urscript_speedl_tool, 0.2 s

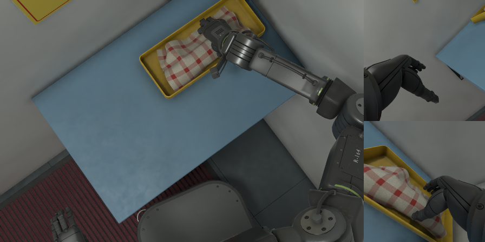R 69 1234 363, 0 100 1, -58 -1 81, 68, tips 13 2 105, 18 81 106, 3 84 105, -10 83 102, -23 83 89. L -272 1205 -107, -26 89 38, 43 46 -78, 74, tips 13 5 105, 18 -80 107, 3 -83 105, -11 -83 102, -23 -82 89. Base. Camera 1296, -1 99 12, 100 1 0

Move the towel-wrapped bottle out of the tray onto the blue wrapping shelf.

speedl(in_tool([0.002, -0.006, 0.028, -0.03, 0.01, 0.00]), a=5) # right
rq_move(89) # right
set_thumb([0.002, 0.044, 0.002]) # right
set_index([0.000, -0.018, 0.002]) # right
set_middle([0.000, -0.012, 0.000]) # right
set_ring([0.000, -0.014, 0.002]) # right
set_little([0.001, -0.014, 0.010]) # right
speedl(in_tool([0.000, 0.000, 0.000, 0.00, 0.00, 0.00]), a=5) # left
rq_move(20) # left
set_thumb([0.000, 0.000, 0.000]) # left
set_index([0.000, 0.000, 0.000]) # left
set_middle([0.000, 0.000, 0.000]) # left
set_ring([0.000, 0.000, 0.000]) # left
set_little([0.000, 0.000, 0.000]) # left
set_base([0.000, 0.000, 0.00])
